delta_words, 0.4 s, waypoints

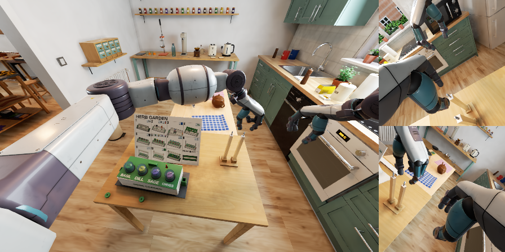R 463 369 383, 0 100 0, -7 0 100, 53, tips 21 21 154, 34 94 155, 9 94 155. L 283 412 472, 0 100 0, -99 0 12, 20, tips 22 -30 153, 23 -86 154, 9 -54 93. Base. Camera 714, 0 65 76, 100 0 0

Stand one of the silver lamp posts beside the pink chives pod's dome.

R right 0 open 1t500499500m500500500 L right 1 down 62 tipaway 0 close 1t500500500i500500500m500500500 B500500500
